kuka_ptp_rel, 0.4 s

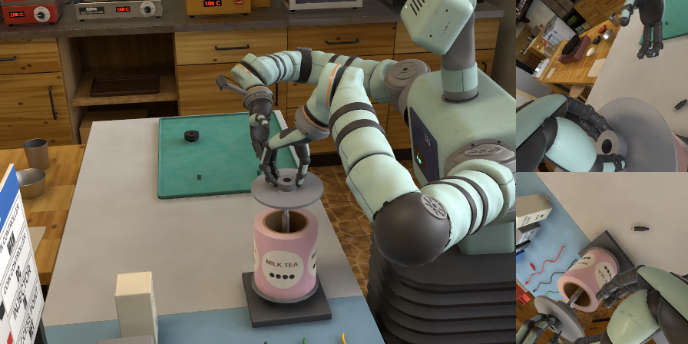R joints 79 64 -50 113 146 -62 154, 439 -7 270, -17 98 12, -2 12 -99, 49, tips 13 9 104, 18 70 105, 3 70 105. L joints 92 75 -42 133 122 -106 91, 410 144 264, -3 4 -100, -91 41 4, 25, tips 14 -19 104, 19 -57 105, 4 -57 105. Torso joints 191. Base. Camera 501 1094 776, -4 -89 -46, -100 5 -1

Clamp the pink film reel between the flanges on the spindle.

R: PTP_REL {A1 -1.04, A2 1.47, A3 0.88, A4 -0.08, A5 1.78, A6 -1.22, A7 -1.24}
R: GRIP(49.7)
L: PTP_REL {A1 -1.98, A2 -1.13, A3 -1.71, A4 1.75, A5 -3.70, A6 0.24, A7 0.50}
L: GRIP(10.3)
L: SET_thumb({thumb_x 0.4, thumb_y -2.1, thumb_z -1.1})
L: SET_index({index_x -0.3, index_y 1.8, index_z -0.2})
L: SET_middle({middle_x -0.6, middle_y 1.8, middle_z -0.9})
